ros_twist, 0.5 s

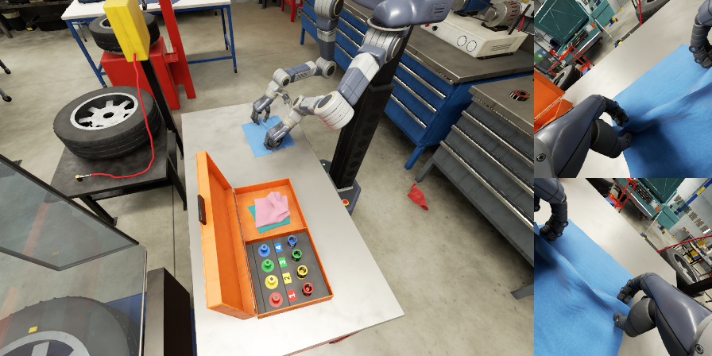R 427 -90 14, 2 0 -100, 98 18 2, 24, tips 15 30 123, 23 69 125, 6 70 125, -10 41 63, -21 40 57. L 414 112 14, 2 0 -100, -100 -7 -2, 21, tips 16 -33 123, 23 -69 125, 6 -69 124, -9 -40 60, -20 -39 54. Base. Camera 660 937 817, -15 -62 -77, -97 25 -1

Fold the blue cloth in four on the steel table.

right_twist: {linear: {x: 0.000, y: 0.000, z: 0.000}, angular: {x: 0.00, y: 0.00, z: 0.00}}
right_gripper: {position: 0.048}
right_thumb: {thumb_x: 0.000, thumb_y: -0.030, thumb_z: 0.001}
right_index: {index_x: 0.001, index_y: 0.018, index_z: 0.000}
right_middle: {middle_x: 0.000, middle_y: 0.016, middle_z: 0.001}
right_ring: {ring_x: 0.000, ring_y: 0.000, ring_z: 0.005}
right_little: {little_x: 0.000, little_y: -0.001, little_z: 0.005}
left_twist: {linear: {x: 0.000, y: 0.000, z: 0.000}, angular: {x: 0.00, y: 0.00, z: 0.00}}
left_gripper: {position: 0.041}
left_thumb: {thumb_x: 0.000, thumb_y: 0.027, thumb_z: 0.002}
left_index: {index_x: 0.001, index_y: -0.009, index_z: 0.001}
left_middle: {middle_x: 0.000, middle_y: -0.012, middle_z: 0.002}
left_ring: {ring_x: -0.002, ring_y: -0.002, ring_z: 0.010}
left_little: {little_x: -0.001, little_y: 0.000, little_z: 0.006}
cmd_vel: {linear: {x: 0.000, y: 0.000}, angular: {z: 0.000}}
